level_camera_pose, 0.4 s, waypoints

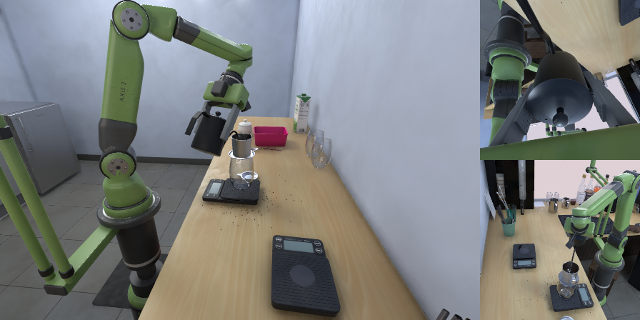R -75 191 551, -33 76 -55, 86 0 -52, 72. Camera 459, 0 43 90, 100 0 0
R481548388467576445586500448072

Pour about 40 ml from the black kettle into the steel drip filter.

R481547388467576445586500448063
